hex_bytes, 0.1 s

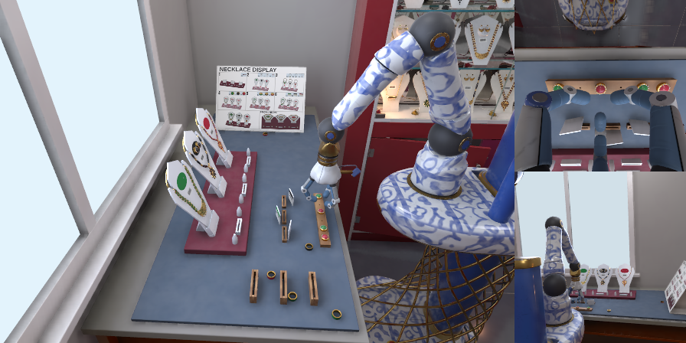R 203 674 850, 0 100 0, -56 0 -83, 32, tips 0 -24 133, 21 12 133, -21 12 133. Base. Camera 1602, 0 55 84, 100 1 0

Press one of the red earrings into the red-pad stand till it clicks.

80180286A800800800C60800800800800800800800800800800800800
